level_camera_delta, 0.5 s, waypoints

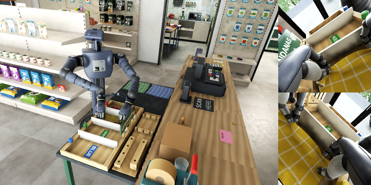R -236 891 1147, 12 99 -8, 0 -8 -100, 19, tips 15 23 125, 15 70 125, 6 43 75, -10 40 66, -21 39 59. L -95 862 1091, -15 98 -10, 33 14 93, 0, tips 16 -39 125, 22 -50 126, 7 -48 126, -10 -43 56, -22 -42 51. Base. Camera 929, 3 49 87, 100 -5 0

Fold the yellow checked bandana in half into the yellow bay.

R498500496493500500501t500500500i500500500m500500500r500500499l500500500 L500500500t501476490i498512495m498512493r500500500l501500500 B500500500
